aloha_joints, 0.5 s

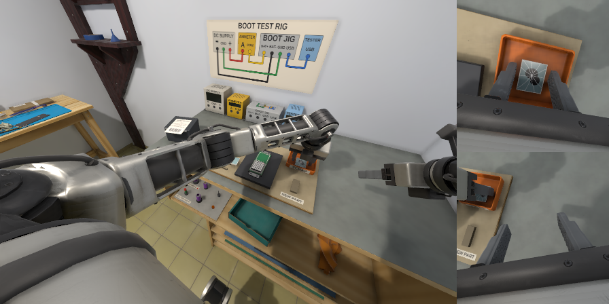R joints 37 25 -20 108 -141 90 4, 546 -162 121, 57 31 -76, 47 -88 0, 70. L joints 68 2 -64 56 -138 83 50, 611 21 30, 35 1 -94, 6 -100 1, 48. Torso joints 355. Base. Camera 112 44 436, 64 39 -66, 52 -85 0
[1.181, 0.036, -1.114, 0.973, -2.409, 1.449, 0.872, 0.44, 0.648, 0.430, -0.344, 1.879, -2.453, 1.579, 0.071, 0.64, 0.355, 0.000, 0.000, 0.000]

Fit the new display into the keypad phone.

[1.201, 0.058, -1.102, 1.024, -2.393, 1.495, 0.880, 0.44, 0.648, 0.429, -0.344, 1.880, -2.453, 1.579, 0.071, 0.64, 0.355, 0.000, 0.000, 0.000]
